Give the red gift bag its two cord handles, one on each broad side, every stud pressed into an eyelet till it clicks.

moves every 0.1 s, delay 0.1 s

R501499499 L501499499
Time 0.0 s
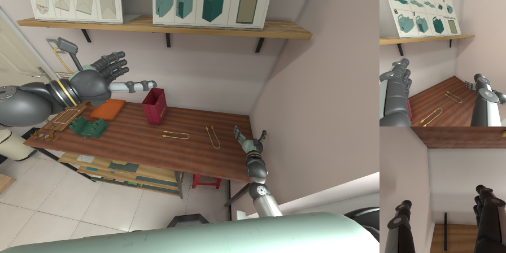C549 R581636357520506598402508520126t500425645i523574647m500574647r477574647e577633211 L461545337570507571570508429126t500576645i523426647m500426647r477426647e353554238

Li500498499r500498499
Li500490495r500490495
Li500486493r500486493
Li500480489r500480489
Li500484491r500484491
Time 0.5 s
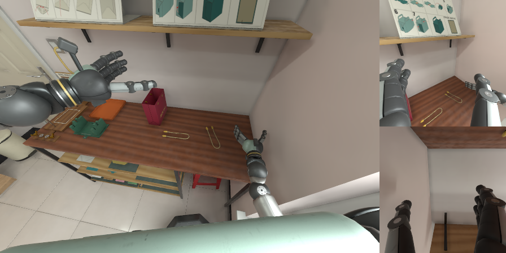C549 R581636357520507598402508520126t500425645i523574647m500574647r477574647e577633211 L461545337570507571570508429126t500576645i523416642m500426647r477416642e353554238

Li500487491r500487491
Li500491492r500491492
hold
hold
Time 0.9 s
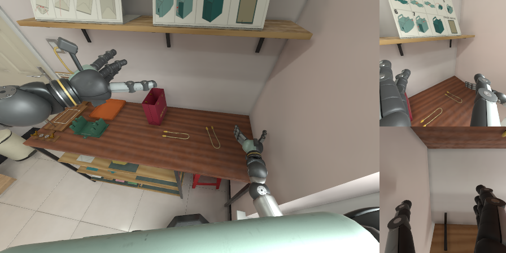C549 R581636357520507598402508520126t500425645i523574647m500574647r477574647e577633211 L461545337570507571570508429126t500576645i523401632m500426647r477401632e353554238

Ri500503499r500503499
Ri500511495r500511495 Li500499500r500499500
Ri500517491r500517491
Ri500520489r500520489
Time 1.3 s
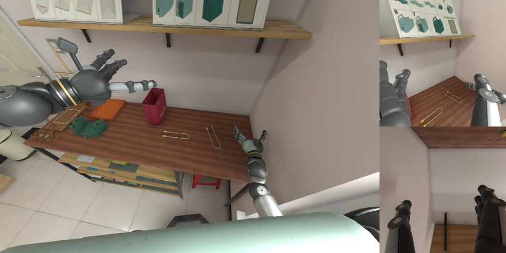C549 R581636357520507598402508520126t500425645i523579645m500574647r477579645e577633211 L461545337570507571570508429126t500576645i523397628m500426647r477397628e353554238

Ri500514491r500514491
Ri500513490r500513490
Ri500506495r500506495
Ri500509492r500509492
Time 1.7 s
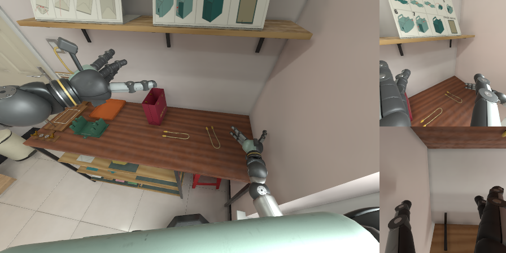C549 R581636357520507598402508520126t500424645i523595635m500574647r477595635e577633211 L461545337570507571570508429126t500576645i523398629m500426647r477398629e353554238

hold
Ri500504496r500504496 B501503499
Ri500503497r500503497 B503510495
Ri500503497r500503497 B506520490
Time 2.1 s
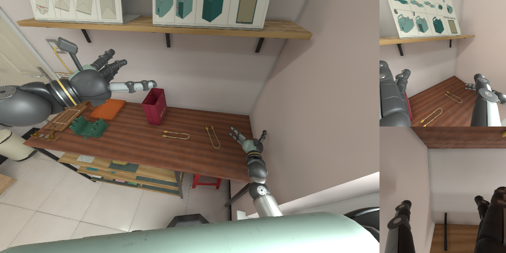C549 R581636357520507598402508520126t500424645i523600631m500574647r477600631e577633211 L461545337570507571570508429126t500576645i523398629m500426647r477398629e353554238

Ri500503498r500503498 B509531486
B511540483
Ri500503497r500503497 B514547479
R498499499i500501499r500501499 B516553475
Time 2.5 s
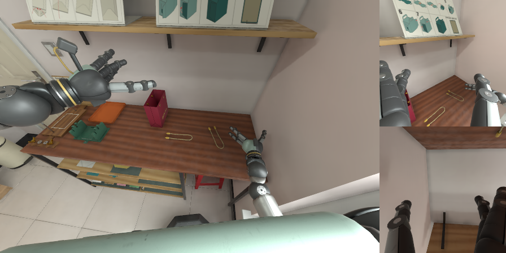C549 R581637357520507598402508520126t500424645i523601630m500574647r477601630e579633211 L460545337570507571570508429126t500576645i523398629m500426647r477398629e355554236

Ri500501499r500501499 B518559472
B519563471
B520563471
B520565470
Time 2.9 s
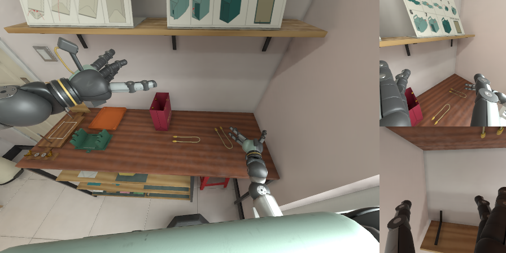C549 R581637357520507598402508520126t500424645i523603629m500574647r477603629e581633211 L461545337570507571570508429126t500576645i523398629m500426647r477398629e356554236

B519563471
B518561471
B517556474
B515550477
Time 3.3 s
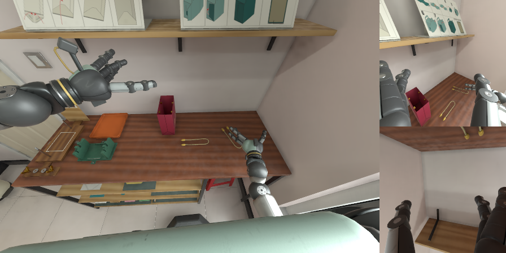C549 R582636357520507598402508520126t500424645i523603629m500574647r477603629e581633211 L461545337570507571570508429126t500576645i523398629m500426647r477398629e357554236

B513542481
B510533484
B507525488
B504514493
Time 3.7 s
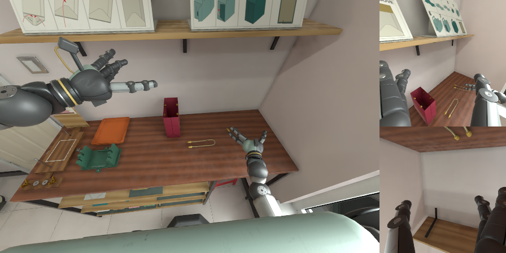C549 R582636357520507598402508520126t500424645i523603629m500574647r477603629e580633210 L461545337571507571570508429126t500576645i523398629m500426647r477398629e355554237

hold
hold
hold
hold
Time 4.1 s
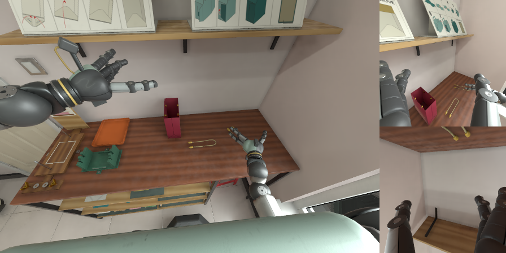C549 R582637357520507598402508520126t500424645i523603629m500574647r477603629e577633211 L461544337571507571570508429126t500576645i523398629m500426647r477398629e353554239

hold
hold
hold
hold
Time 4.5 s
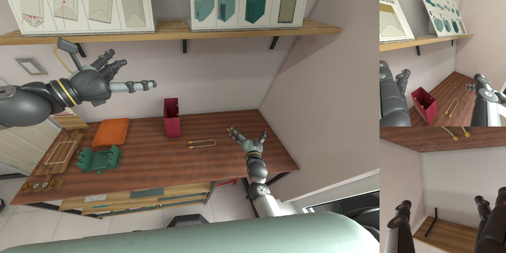C549 R582636357520507598402508520126t500424645i523603629m500574647r477603629e578633211 L461545337570507571570508429126t500576645i523398629m500426647r477398629e353554238

hold
R499494501499497508500t500502500m500498500 L502505503493497497500t500498500m500503500
R495488503498495515500t500506500m500494500 L501513509486494494500t500494500m500506500
R492482505497494518500t500509500m500491500 L502519514484493493500t500491500m500509500
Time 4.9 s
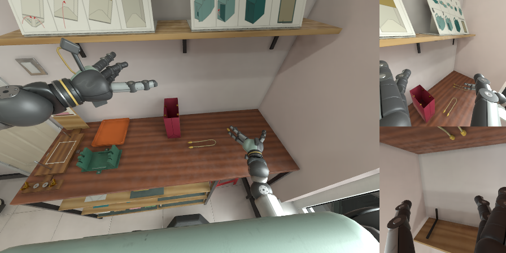C549 R581635358517509598401501517126t500426645i523603629m500572647r477603629e578633211 L461547338569510572572501431126t500574645i523398629m500428647r477398629e353555239

R491479506497494518500t500511500m500490500 L502523517484492493500t500489500m500510500
R490477506496494519500t500510500m500490500 L502525518484491493500t500490500m500511500
R490478506496495518500t500508500m500489500 L502524518484491493500t500492500m500511500
R489477506495495518500t500506499m500489499 L503524518484491493500t500494500m500511500
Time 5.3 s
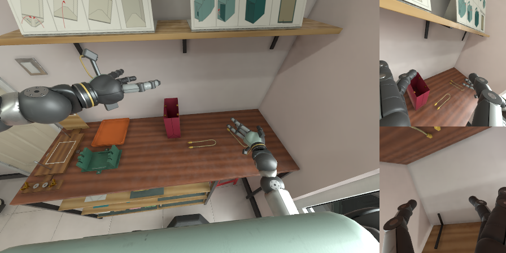C549 R576626360505517598404474509105t500437646i523603629m500560647r477603629e585632214 L461557346561521576579477443105t500563646i523398629m500440647r477398629e355559249

R489477506495495518500t500506499m500489499 L502524517485490494500t500494500m500511500
R490477506494495519500t500506500m500490500 L503526517485489494500t500494499m500511499
R490478506494496518500t500507500m500489497 L504525516486488494500t500493499m500511495
R490477507493496518500t500508500m500489492 L505526515486488494500t500492499m500512490
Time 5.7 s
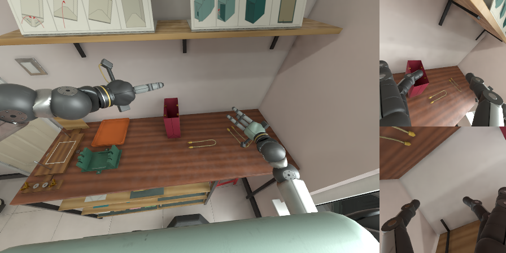C549 R571617363493525597413450506086t500443645i523603629m500548646r477603629e594630222 L462568354552533578583458463085t500556645i523398629m500453646r477398629e359563261

R489477507492496518500t500509499m500488487 L506527513486488495500t500492500m500511487
R489477506492497518500t500509498m500489487 L508528511486487495500t500491498m500510488
R489478506492497518500t500509495m500490491 L509528510487486495500t500491495m500510493
R488478507491497518500t500509492m500490496 L509529509487486496500t500490492m500510497e523500534
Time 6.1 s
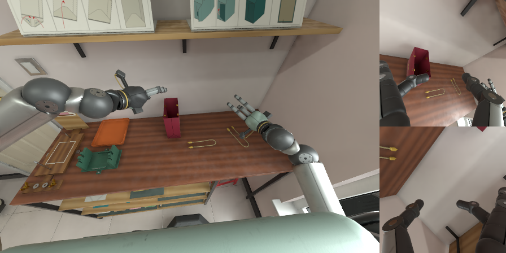C549 R566608366481532593429431509062t500453644i523603629m500532633r477603629e606625235 L464581360541546579584446488062t500548644i523398629m500468633r477398629e366566274

R487479507490497518500t500509490m500490499 L511528507487486496500t500491489m500510499
R486481507489498517500t500510488m500495500 L512528505488485497500t500490487m500506499
R485482508489498517500t500510491m500496500 L513529504488484497500t500490491m500504500e532493536
R483488509489498516500t500509494 L513528503489484497500t500491495m500502500e534482533
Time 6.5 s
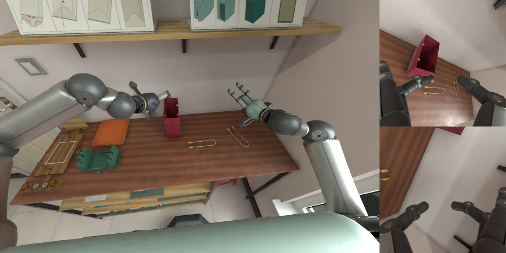C549 R560600370469539587448417518040t500465633i523603629m500523631r477603629e615616252 L469594363527559576580442516040t500535632i523398629m500477631r477398629e377566289

R482495509488499516500t500507498 L513528501489484498500t500493499m500501500e536476532
R485506508487499516500t500506500 L514528500489483498500t500494500e539473532
R489515506488499515500 L514527500489483498500m500501499e541474529
R491521504487499515500t500505499i500499501m500496498r500499501 L516528499489483499500t500495499m500504498e546478527
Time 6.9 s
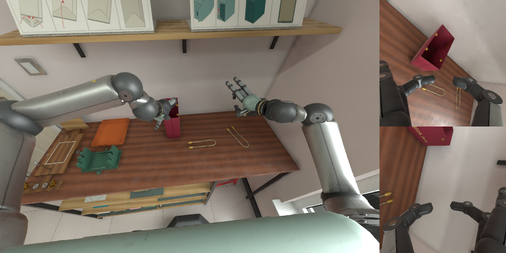C549 R553600374458545579468411533030t500473629i523603629m500522631r477603629e615611265 L474607364511570571571444544030t500527629i523398629m500479631r477398629e392557302

R492522504487500515500t500501500i500500501m500499500r500500501 L516528498490483500500t500499500m500500499e549479523
R494517503487500514500 L516527498490483500500m500501500e551476519
R495513501487500512500t500502499i500498502m500496498r500498502 L515528498490482501500t500499500m500498501e551481515
R498504500492500507500t500502500i500499500m500501500r500499500 L515526498491483501500e552489512
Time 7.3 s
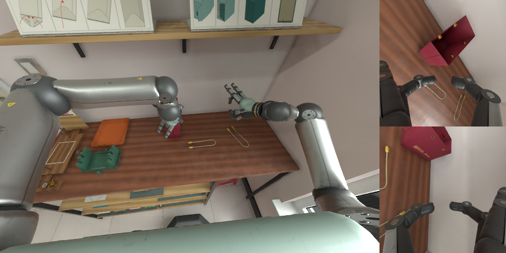C549 R550609375447549569487415551027t500475629i523602629m500520630r477602629e612613267 L481619364494580560556453568027t500525629i523398629m500480630r477398629e413547312

R498501499i500501499r500501499 L515528497491483501500e552496509
L515528497490483501500t500499500e550496505
Ri500504496r500504496 L515527497489484501500e552500503
Ri500503497r500503497 L515526498489485501500e551503500
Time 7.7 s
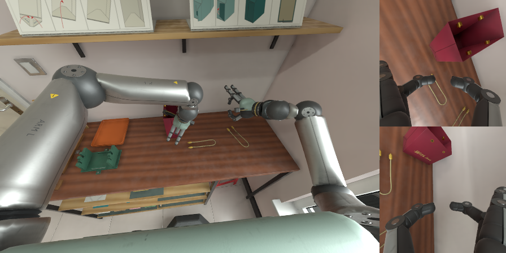C549 R550610375445550567490417555025t500477629i523600631m500520630r477600631e611613269 L487632363478587544537466586027t500523629i523398629m500479630r477398629e435543315

L515527498489485500500e549505497
Ri500503497r500503497 L513526499489485498500e543508495
L512525500488486495500e535512495
L510523501488488492500e522514497
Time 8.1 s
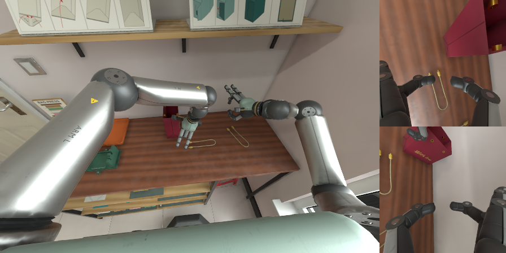C549 R549609375445550567490417555026t500477629i523600631m500521630r477600631e611613269 L493643363471593523516481597027t500523629i523398629m500479630r477398629e454544314

L508522502489489489500
L506522503490489487500
L505521503491490486500
L505520504492491486500
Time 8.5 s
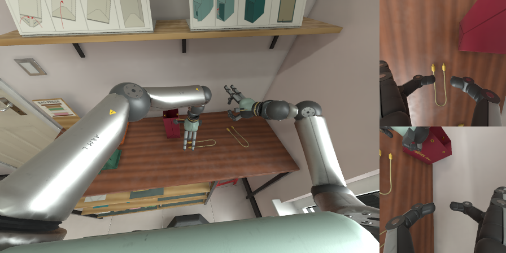C549 R549610375445550567490417555026t500477629i523600631m500521630r477600631e611613269 L497654364485599503497497600027t500523629i523398629m500479630r477398629e460553313

L504520504493491486500
L504518503495494491500
L503513502
L503506500
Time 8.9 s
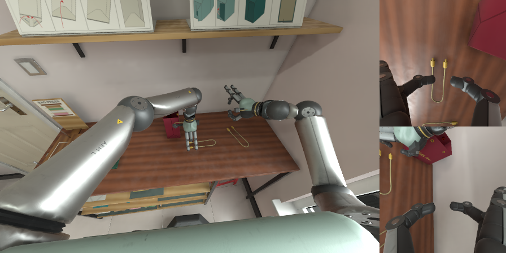C549 R550610375445550567490417555026t500477629i523600631m500521630r477600631e611613269 L500663366501600492487508599027t500523629i523398629m500479630r477398629e461562312

L500501498
hold
hold
hold
